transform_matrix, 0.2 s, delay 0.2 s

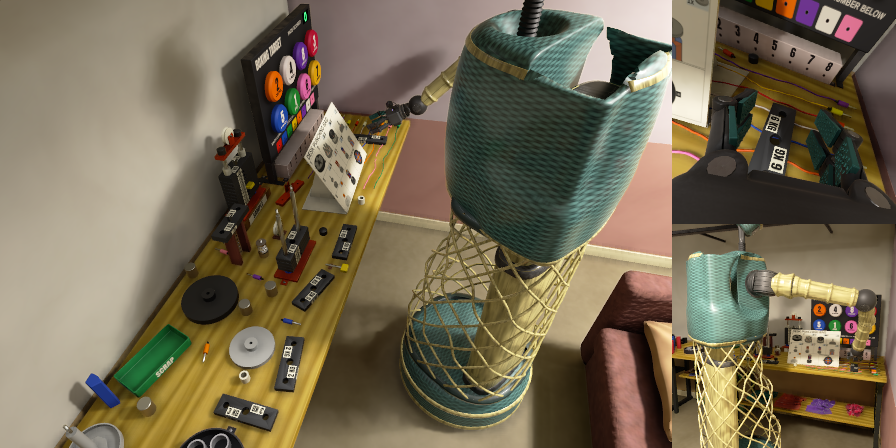R 846 -260 95, 69 56 -46, 63 -78 -1, 76. Base. Camera -477 1006 1194, 58 -44 -69, -65 -76 -7
matrix: 0.358 0.627 0.692 0.846 0.283 -0.779 0.560 -0.260 0.890 -0.005 -0.457 0.095; gripper: 0.076
base: 0.000 0.000 0.000

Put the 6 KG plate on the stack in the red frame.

matrix: 0.376 0.570 0.731 0.850 0.258 -0.822 0.508 -0.260 0.890 -0.003 -0.455 0.076
